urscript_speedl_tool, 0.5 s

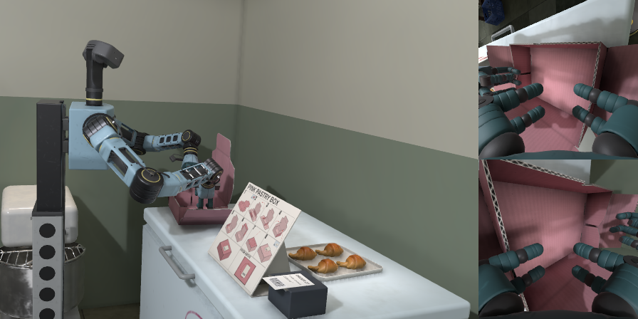R -116 534 2035, -17 72 67, -21 -69 69, 36, tips 18 -26 110, 19 27 111, -19 27 111, -19 -27 111. L -179 502 2175, 6 81 -58, -29 57 77, 37, tips 19 27 111, 19 -26 111, -19 -26 111, -19 28 112. Base. Camera 612, 1 17 99, 100 -6 0

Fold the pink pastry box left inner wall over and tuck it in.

speedl(in_tool([-0.001, 0.001, 0.001, 0.00, -0.01, 0.00]), a=5) # right
rq_move(170) # right
set_thumb([0.002, -0.002, 0.001]) # right
set_index([0.000, 0.000, 0.000]) # right
set_middle([0.000, 0.000, 0.000]) # right
set_ring([0.000, 0.000, 0.000]) # right
speedl(in_tool([-0.018, 0.151, -0.132, -0.15, -0.10, 0.06]), a=5) # left
rq_move(171) # left
set_thumb([0.000, 0.000, 0.000]) # left
set_index([0.000, 0.000, 0.000]) # left
set_middle([0.000, 0.000, 0.000]) # left
set_ring([0.000, -0.002, -0.001]) # left
set_base([0.000, 0.000, 0.000])
